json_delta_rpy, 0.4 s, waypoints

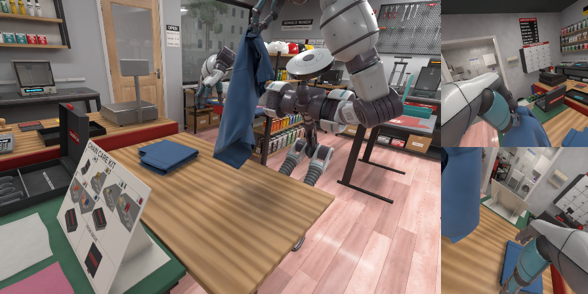R 646 -251 323, 0 0 -100, 100 0 0, 119, tips 21 -14 152, 30 130 154, 6 130 155. L 767 66 651, 25 -45 -86, -92 16 -35, 0, tips 21 -41 153, 29 -61 154, 6 -58 153. Base. Camera 1432 557 572, -67 -63 -39, -69 72 5

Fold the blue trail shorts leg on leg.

{"right": {"position": {"x": -0.2, "y": 0.0, "z": 0.1}}, "left": {"position": {"x": -6.1, "y": -0.4, "z": -0.1}, "rotation": {"roll": 1.8, "pitch": -1.4, "yaw": -9.0}, "thumb": {"thumb_x": 3.5, "thumb_y": -28.8, "thumb_z": -10.1}, "index": {"index_x": -0.2, "index_y": 20.0, "index_z": -8.9}, "middle": {"middle_x": 1.1, "middle_y": 6.6, "middle_z": -4.3}}, "base": {"forward": 0.0, "left": -0.1, "turn_left": 0.0}}
